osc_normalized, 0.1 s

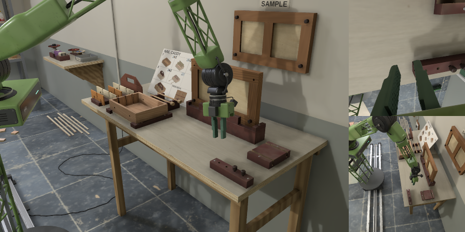R 878 -201 82, -2 -24 -97, 61 -77 18, 24. Base. Camera 512 -1160 609, 18 90 -39, 98 -21 -3

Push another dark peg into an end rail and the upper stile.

[0.013, -0.147, 0.006, -0.033, 0.105, 0.012, 0.53, 0.000, 0.000, 0.000]
